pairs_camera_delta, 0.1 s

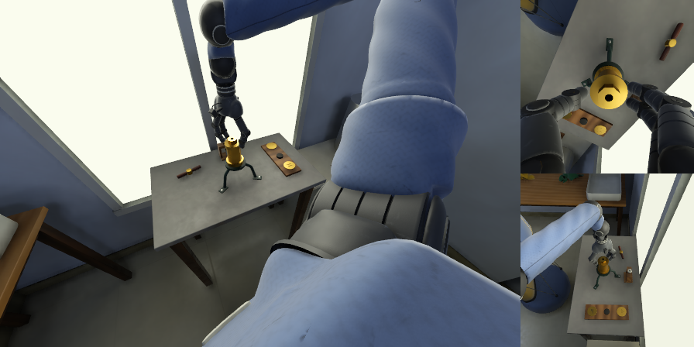R -109 -134 685, 0 70 71, -82 -40 40, 67, tips 0 -45 176, 15 44 178, -15 46 178. Base. Camera 609, 0 -70 -71

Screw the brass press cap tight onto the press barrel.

position x=-4 y=-25 z=-14 rotation rx=-0.1 ry=-10.6 rz=-10.7 grip=+10 thumb thumb_x=+0 thumb_y=-5 thumb_z=+0 index index_x=+0 index_y=+6 index_z=+0 middle middle_x=+0 middle_y=+2 middle_z=+0 | base forward=+0 left=+0 turn_left=+0.0
